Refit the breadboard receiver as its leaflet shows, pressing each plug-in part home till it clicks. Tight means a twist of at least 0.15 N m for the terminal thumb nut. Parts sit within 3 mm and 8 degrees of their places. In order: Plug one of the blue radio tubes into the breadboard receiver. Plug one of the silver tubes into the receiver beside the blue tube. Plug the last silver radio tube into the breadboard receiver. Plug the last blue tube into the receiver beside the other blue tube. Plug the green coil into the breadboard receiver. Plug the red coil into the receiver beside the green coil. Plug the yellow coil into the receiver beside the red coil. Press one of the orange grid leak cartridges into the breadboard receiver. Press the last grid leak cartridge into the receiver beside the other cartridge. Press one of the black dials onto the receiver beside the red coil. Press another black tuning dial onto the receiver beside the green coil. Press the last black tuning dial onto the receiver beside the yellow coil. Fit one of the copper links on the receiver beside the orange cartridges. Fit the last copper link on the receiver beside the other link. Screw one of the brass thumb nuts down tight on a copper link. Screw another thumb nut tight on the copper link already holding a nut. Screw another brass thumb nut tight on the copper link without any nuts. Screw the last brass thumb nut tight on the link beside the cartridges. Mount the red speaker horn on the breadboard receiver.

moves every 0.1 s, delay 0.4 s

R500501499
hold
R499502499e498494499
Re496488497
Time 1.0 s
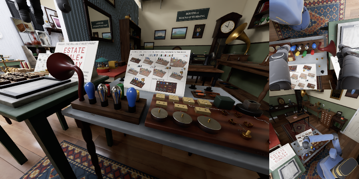C523 R446472324500600499412500548153t500408677i515590678m485590678e542432265 E529524

R499501498e495486497
R500500499e496490498
Re499495500
R500501499
hold
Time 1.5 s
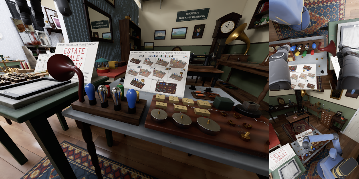C523 R445474324500600499412500548153t500408677i515590678m485590678e541432264 E529524

hold
hold
R500500499
R500497499e502497502
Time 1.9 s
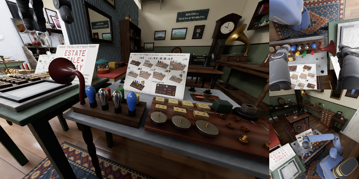C523 R446477324500600499412500548153t500408677i515590678m485590678e540431263 E529523

R500494499e501493502
R499490498e501489501
R499488498e501486501
R500484499e501483502
R500481499e501480502
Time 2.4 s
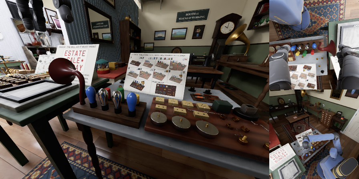C523 R446477324500600499412500548153t500408677i515590678m485590678e540432263 E529524

R499479499e502479502
R499476499e504480503
R500476499e505481504
R500477499e504480504
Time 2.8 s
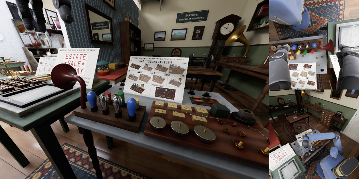C523 R446477324500600499412500548153t500408677i515590678m485590678e540433263 E529524

R500478499e502479502
R499479499e501479501
R499480498e501479501
R500480498e501479502
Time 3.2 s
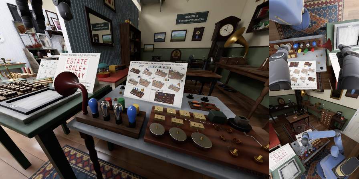C523 R446475324500600499412500548153t500408677i515590678m485590678e541433263 E529524

R500479499e502479502
R500480499e501479501
R499480499e501479501
R499480499e501479501
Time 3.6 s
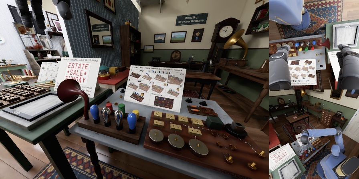C523 R445475324500600499412500548153t500408677i515590678m485590678e541433263 E529524

R500479499e502480502
R500480499e502480502
R500480498e502480502
R499481498e501480502
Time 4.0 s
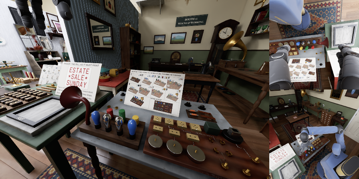C523 R445475324500600499412500548153t500408677i515590678m485590678e541433263 E529524

R499481499e501480502
R500481499e501480502
R500479499e502480502
R500479498e502480502
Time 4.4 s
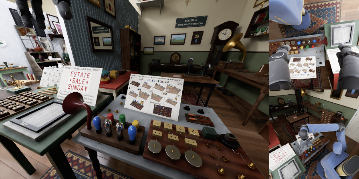C523 R446475324500600499412500548153t500408677i515590678m485590678e541433263 E529524

R499480498e501480502
R499481499e501480501
R499481499e501480501
R500481499e501480501
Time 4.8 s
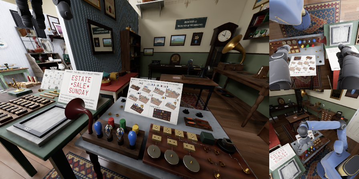C523 R446475324500600499412500548153t500408677i515590678m485590678e541433263 E529524

R500480498e502480502
R500480498e502480502
R500480499e502480502
R499482499e501480502
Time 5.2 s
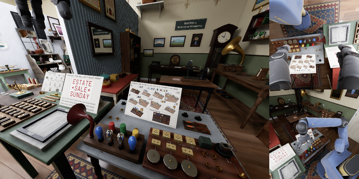C523 R445475324500600499412500548153t500408677i515590678m485590678e541433263 E529524

R499481499e501480502
R499481498e501480502
R500479498e502480502
R500480499e502480502
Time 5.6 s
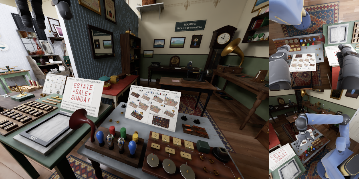C523 R446475324500600499412500548153t500408677i515590678m485590678e541433263 E529524

R500480499e502480502
R499481498e501480502
R499479498e502479502
R500479498e502479502
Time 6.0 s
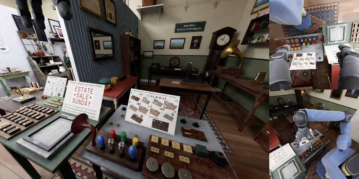C523 R445475324500600499412500548153t500408677i515590678m485590678e541433263 E529524

R500479499e502479502
R500481499e500479501
R499484499e499478499
R499488498e498480499
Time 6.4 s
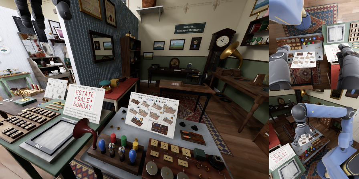C523 R445475324500600499412500548153t500408677i515590678m485590678e541433263 E529524

R499491498e500487501
R500494499e502494502
R500497499e503498503
hold
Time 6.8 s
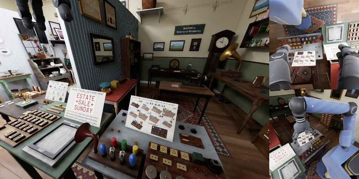C523 R445476324500600499412500548153t500408677i515590678m485590678e540433263 E529523

hold
hold
B499501502
B495504513
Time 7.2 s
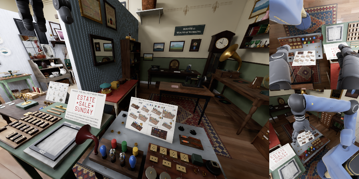C523 R445477324500600499412500548153t500408677i515590678m485590678e539432262 E529523

B488508529
B480513546
B475516558
B472518564
B472518564
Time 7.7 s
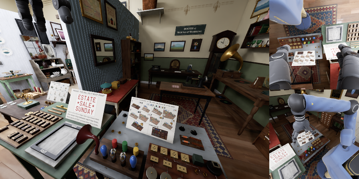C523 R445477324500600499412500548153t500408677i515590678m485590678e539431262 E529524

B476516556
B481512544
B489508527
hold
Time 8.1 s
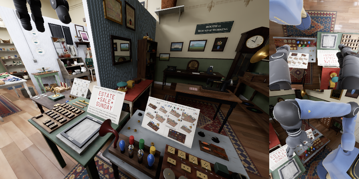C523 R445477323500600499412500548153t500408677i515590678m485590678e539431262 E529524

hold
hold
hold
hold
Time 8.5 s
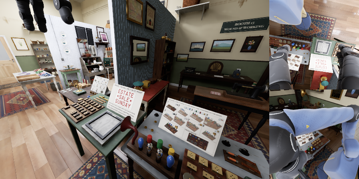C523 R446477324500600499412501548153t500408677i515590678m485590678e541432263 E529524

hold
hold
hold
E499501
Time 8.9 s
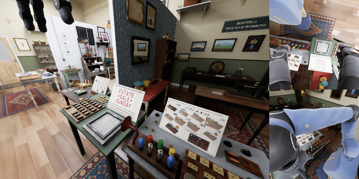C523 R446477324500600499412500548153t500408677i515590678m485590678e539432262 E529524

E485510
E457527
E422549
E391568
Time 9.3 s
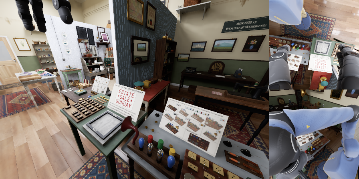C523 R445477324500600499412500548153t500408677i515590678m485590678e539432263 E529524

E372580
E369582
E383573
E412555
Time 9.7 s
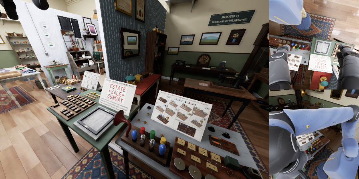C528 R432475315500600499406500535153t500408677i515590678m485590678e534430268 E521529

E448533
hold
hold
hold
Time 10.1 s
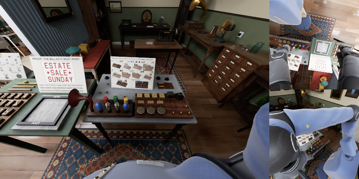C547 R398469271500600499402500482153t500408677i515590678m485590678e510423282 E490548

hold
hold
hold
R501500498t500506500i500494500m500494500e502499500
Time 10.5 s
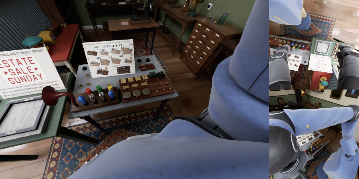C554 R393467253500600500406500465153t500408677i515590678m485590678e501421284 E480554

R501499498t500512500i500488500m500488500e503498498
Rt500511500i500489500m500489500e503499499
Rt500510499i500490499m500490499
Rt500507499i500490499m500490499
Rt500506500i500489500m500489500
Rt500506500i500488500m500488500
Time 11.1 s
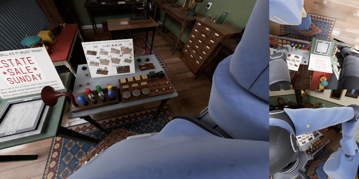C554 R393466253501600500406500465147t500414677i515584679m485584679e502421283 E480554

Rt500507500i500487500m500487500
R501501498t500508500i500488500m500488500
R501502497t500508500i500488500m500488500
R501502497t500508500i500488500m500488500
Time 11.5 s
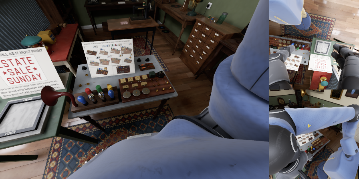C554 R393466253500600499406500465123t500425676i515570678m485570678e502421282 E480554

Rt500509500i500488500m500488500
Rt500509500i500488500m500488500
Rt500510500i500490500m500490500
Rt500509500i500495500m500495500
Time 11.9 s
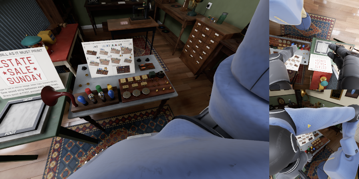C554 R393466252500600499406500465100t500434677i515556678m485556678e502420282 E480554

R501498498t500511500i500496500m500496500e500497502
R501493498t500512500e500492502
R501488499t500504499i500495499m500495499e500487503
R501484499t500501500i500499500m500499500e500483503
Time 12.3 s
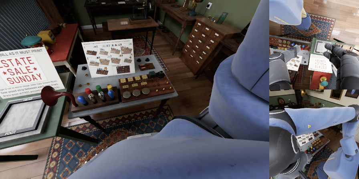C554 R393466252500600500406500465076t500444677i515542678m485542678e502420282 E480554

R501479499t500504500i500497500m500497500e500481505
R501475498t500516497i500490498m500490498e500481507
R501476498t500504500i500501500m500501500e500481507
R501480499t500507499i500497499m500497499e499480504
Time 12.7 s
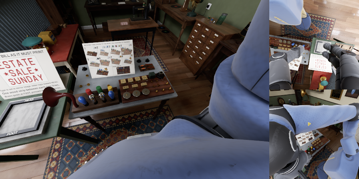C554 R393466252500600500406500465059t500457677i515538678m485538678e502420282 E480554

R501479499t500494501i500507501m500507501e500479503
R501481498t500496501m500504501e500479501
R501480498e500480502
R500481498e499480502
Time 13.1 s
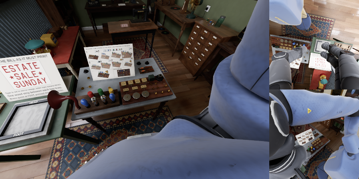C554 R393465252501600500406500465044t500466675i515532677m485532677e502421283 E480554

R500480499e499480503
R501479499e499479504
R501480499e500478502
R501480498e500478502
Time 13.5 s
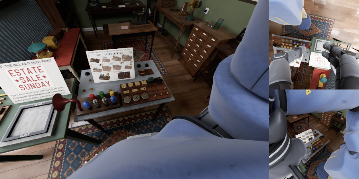C554 R394465252500600500406500465055t500461676i515538678m485538678e503421283 E480554

R501479498e500479503
R501478498e500480504
R501481499e500480503
R501481499e500480502
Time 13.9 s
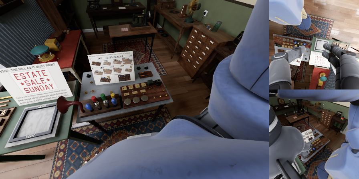C554 R393465252500600499406500465056t500460677i515539678m485538678e502421283 E480554

R501481499e500480502
R501481498e499480503
R501480498e499479502
R501479498e500479502
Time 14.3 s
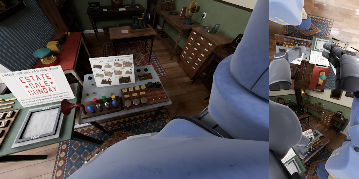C554 R394465252500600500406500465056t500460677i515539678m485538678e502421283 E480554

R501480498e500480503
R501481498e499481503
R501482499e499480502
R501485499e499478498
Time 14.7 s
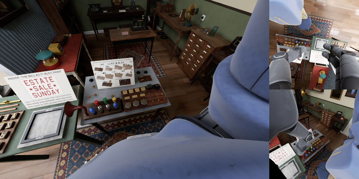C554 R394465252500600500406500465056t500460677i515539678m485538678e502421283 E480554

R501491498e499484497
R500497498e499493500
hold
R501500499
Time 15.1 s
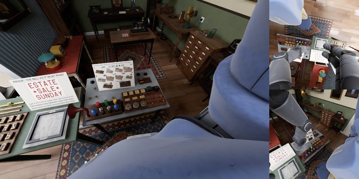C554 R394465252500600500406500465056t500460677i515539678m485538678e502421283 E480554

hold
hold
hold
hold
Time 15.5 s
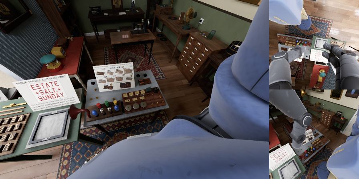C554 R393467252500600500406500465056t500460677i515539678m485538678e502420282 E480554

R501502498499501500500
R501503499498502499500
R501504500496502498500
R502506500495503498500e502502513
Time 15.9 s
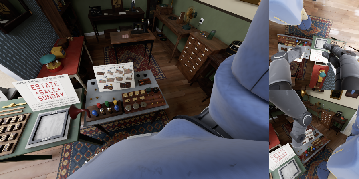C554 R394467252500600499406500465056t500460677i515539678m485538678e502420281 E480554

R502507500494505498500e504501512
R502508498492507498500e503502516
R501509498491507497500e503504522
R500510500490508496500e503505525
